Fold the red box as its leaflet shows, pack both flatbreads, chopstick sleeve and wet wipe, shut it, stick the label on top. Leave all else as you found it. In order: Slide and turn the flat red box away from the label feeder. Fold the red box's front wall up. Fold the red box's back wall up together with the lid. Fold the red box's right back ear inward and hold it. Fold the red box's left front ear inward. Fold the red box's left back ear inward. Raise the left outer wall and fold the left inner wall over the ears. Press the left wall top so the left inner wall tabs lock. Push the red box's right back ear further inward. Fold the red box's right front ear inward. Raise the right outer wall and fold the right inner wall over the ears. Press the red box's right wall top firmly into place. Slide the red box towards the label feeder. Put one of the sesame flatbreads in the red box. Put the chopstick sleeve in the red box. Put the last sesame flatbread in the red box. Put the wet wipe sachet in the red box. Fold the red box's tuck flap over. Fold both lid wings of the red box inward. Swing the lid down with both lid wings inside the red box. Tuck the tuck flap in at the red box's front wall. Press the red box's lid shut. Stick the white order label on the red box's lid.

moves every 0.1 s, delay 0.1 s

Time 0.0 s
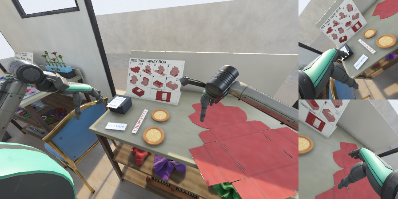C535 R559582349500600500545500589096t515488623i521606624m504606625r487607622l472604602e599552258 L437569345500600501455501411096t515512623i521394624m504394625r487393622l472396602e393574269 E527529

hold
E489506
E464521
E433540
E411554
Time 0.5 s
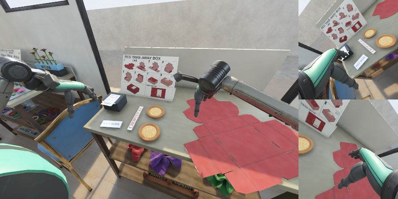C539 R544581355500600500534500594096t515488623i521606624m504606625r487607622l472604602e595550270 L424567337500600501466501406096t515512623i521394624m504394625r487393622l472396602e389573256 E520533

E408555
E429543
hold
hold
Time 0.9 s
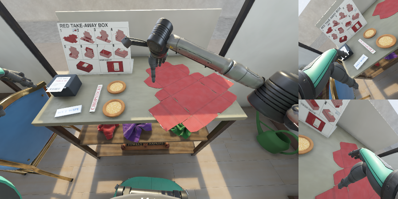C551 R502577364500600500502500600096t515488623i521606624m504606625r487607622l472604602e577547300 L394564308500600501498501400096t515512623i521394624m504394625r487393622l472396602e387569220 E501544

hold
hold
hold
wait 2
B500499501
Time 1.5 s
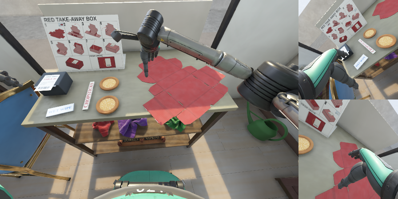C552 R500577364500600500500500600096t515488623i521606624m504606625r487607622l472604602e576547302 L393564306500600501500501400096t515512623i521394624m504394625r487393622l472396602e387569218 E500545

B499494503
B498488506
B497481510
R503499499 B497475513
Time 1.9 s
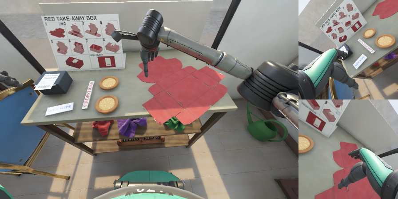C552 R500577364500600500500500600096t515488623i521606624m504606625r487607622l472604602e577547302 L393564306500600500500500400096t515512623i521394624m504394625r487393622l472396602e388569218 E500545

B496469517
B496463520
B495458522
B495454524
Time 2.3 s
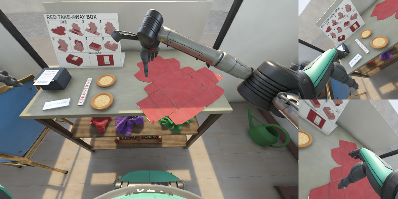C552 R500577364500600500500500600096t515488623i521606624m504606625r487607622l472604602e576547302 L393564306500600501500501400096t515512623i521394624m504394625r487393622l472396602e388569218 E500545

B494450527
B494446529
B493442531
B493440532
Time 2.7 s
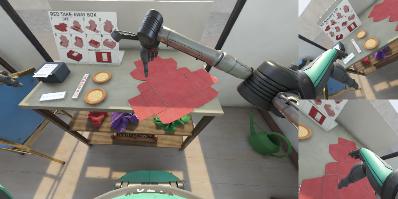C552 R500577364500600500500500600096t515488623i521606624m504606625r487607622l472604602e576547302 L393564306500600501500501400096t515512623i521394624m504394625r487393622l472396602e388569218 E500545

B493438533
L501499500 B494437533
B493437534
B493438534
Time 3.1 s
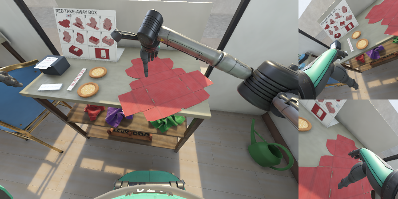C552 R499577364500600500500500600096t515488623i521606624m504606625r487607622l472604602e576547302 L393564306500600501500501400096t515512623i521394624m504394625r487393622l472396602e387569218 E500545

B493438533
B493439532
B493442531
B494445529
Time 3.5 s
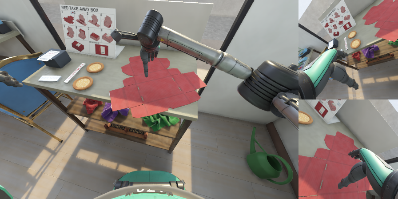C552 R499577364500600500500500600096t515488623i521606624m504606625r487607622l472604602e576547302 L393563306500600501500501400096t515512623i521394624m504394625r487393622l472396602e387569219 E500545

B494448527
B495452526
B495457523
B495462520
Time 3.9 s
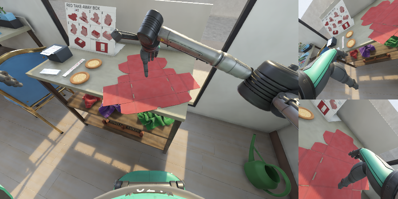C552 R499577364499600500500500600096t515488623i521606624m504606625r487607622l472604602e575547302 L393563306499600501500501400096t515512623i521394624m504394625r487393622l472396602e387569219 E500545

B496468517
B497473515
B497479511
B498486508
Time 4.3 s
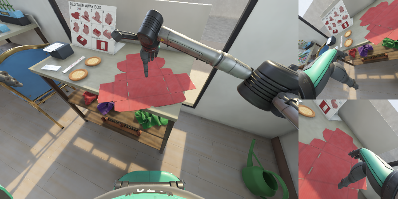C552 R499577364499600500500500600096t515488623i521606624m504606625r487607622l472604602e576547302 L393564306499600501500501400096t515512623i521394624m504394625r487393622l472396602e387569218 E500545

B499492504
hold
hold
hold
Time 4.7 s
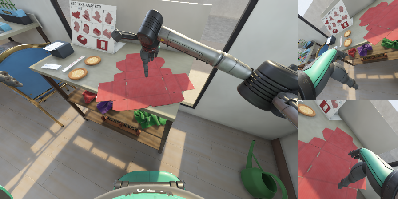C552 R500577364500600500500500600096t515488623i521606624m504606625r487607622l472604602e576547302 L393564306500600501500501400096t515512623i521394624m504394625r487393622l472396602e387569218 E500545

hold
hold
hold
L500500501
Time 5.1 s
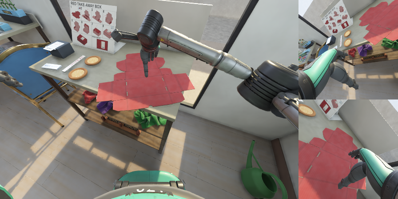C552 R500577364500600500500500600096t515488623i521606624m504606625r487607622l472604602e576547302 L393564306500600501500501400096t515512623i521394624m504394625r487393622l472396602e387569218 E500545

L499503504500499498500
L499506508500499497500e502505507
L500509512500498495500e504510512
L501512517500498494500e506513515
